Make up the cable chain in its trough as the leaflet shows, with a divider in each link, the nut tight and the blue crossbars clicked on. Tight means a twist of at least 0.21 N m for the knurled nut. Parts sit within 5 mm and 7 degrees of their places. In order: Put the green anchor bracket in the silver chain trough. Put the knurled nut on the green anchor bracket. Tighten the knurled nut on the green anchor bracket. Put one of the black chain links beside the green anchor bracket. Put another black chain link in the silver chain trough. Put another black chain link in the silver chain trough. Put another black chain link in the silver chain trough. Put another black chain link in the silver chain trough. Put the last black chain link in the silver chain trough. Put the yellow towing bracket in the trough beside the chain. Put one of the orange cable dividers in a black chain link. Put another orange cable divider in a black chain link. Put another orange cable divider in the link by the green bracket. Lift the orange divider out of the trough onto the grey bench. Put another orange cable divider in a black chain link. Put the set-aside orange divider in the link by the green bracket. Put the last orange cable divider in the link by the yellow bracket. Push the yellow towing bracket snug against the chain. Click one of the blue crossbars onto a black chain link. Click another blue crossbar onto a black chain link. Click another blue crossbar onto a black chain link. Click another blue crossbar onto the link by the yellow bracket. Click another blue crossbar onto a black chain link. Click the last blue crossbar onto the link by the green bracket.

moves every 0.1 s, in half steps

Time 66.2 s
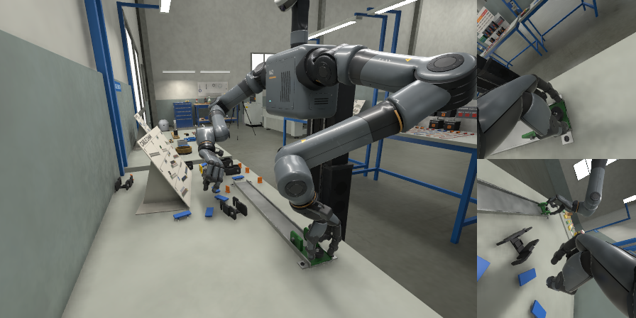C514 R472579445475587458561481423014t517525624i525567625m506544575r487540566e473516567 L548592377492600495415490448025t516483624i526426625m506456575r487460567e603496376

hold
hold
hold
L477502530
L457502554i500498501
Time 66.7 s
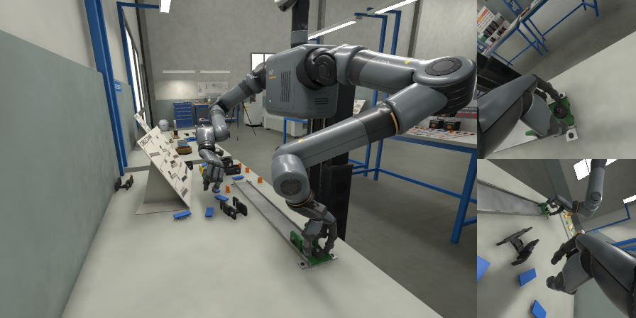C514 R472579445475587458561481423014t517525624i525567625m506544575r487540566e473516567 L545593381492600495415491448026t516483624i526425625m506456575r487460567e602498376

L456500525
L469498480i500501500
L498500451
L526500439
L539500461i499510499
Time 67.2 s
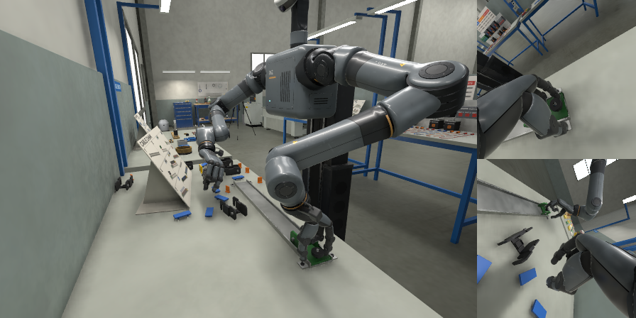C514 R472579446475587458561480423014t517525624i525567625m506544575r487540566e473516567 L544592374492600495415491448028t516483624i527420625m506456575r487460567e599500375

L534502508i499512499
L504502548i500504500
L467498561i500499500
L457496526
L469498480
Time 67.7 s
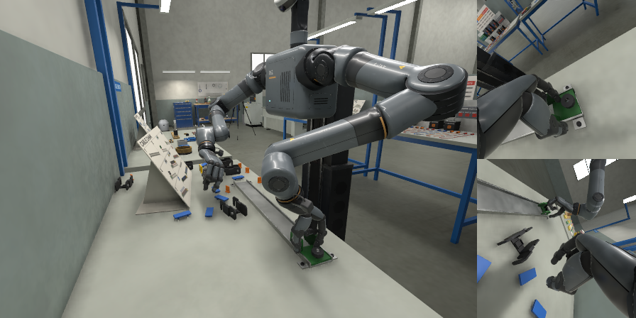C514 R472579446475587458561480423014t517525624i525567625m506544575r487540566e473516567 L540592382492600495415490448026t516483624i526425625m506456575r487460567e599501376

L498502448
L528502438
L542500459i499509500
L536502510i499512500
L501502548i500504500
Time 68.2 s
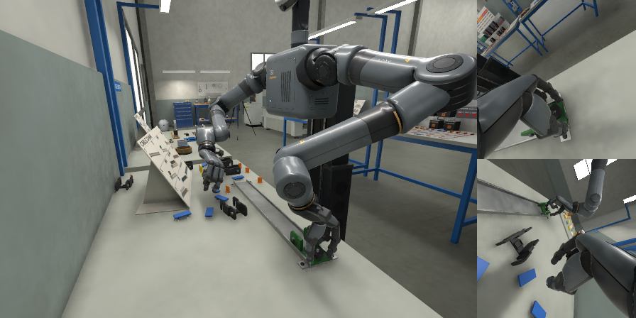C514 R472579445475587458561481423014t517525624i525567625m506544575r487540566e473516567 L547593376492600496415491448026t516483624i526425625m506456575r487460567e602496375

L466498560i500501500
L457498526i500498500
L469500480
L500502447
L529502439e512482499
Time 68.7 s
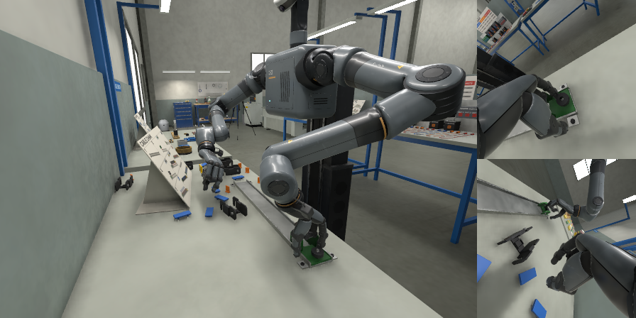C514 R472579446475587458561480423014t517525624i525567625m506544575r487540566e473516567 L541592378492600496415492448031t516483624i527414625m506456575r487460567e598501375

L542500459i499509500
L536502507i499512499
L503502547
L467498561i500501500
L457498526i500498501
